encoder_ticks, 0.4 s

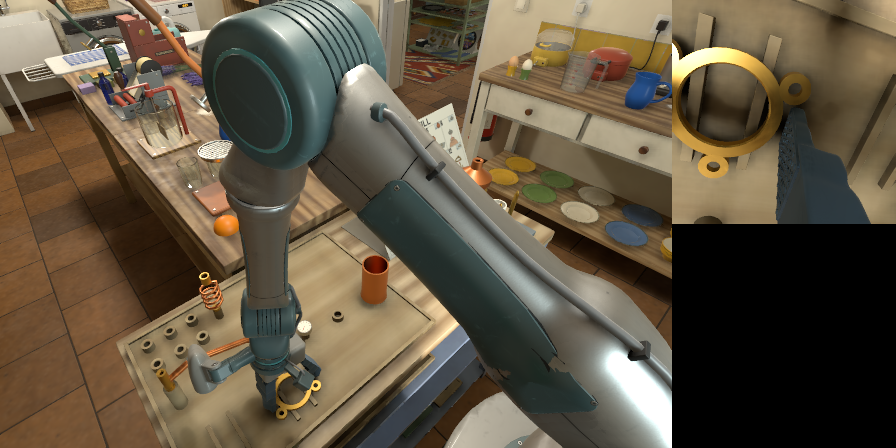R joints -8 49 122 47 11 -31, 464 93 25, 1 14 -99, 13 98 14, 88. Torso joints 312. Base. Camera 148 234 738, 52 -55 -66, -74 -67 -3
1961,2602,3435,2585,2171,1691,88,312,0,0,2048

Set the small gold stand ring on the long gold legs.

1966,2608,3434,2611,2167,1661,88,312,0,0,2048
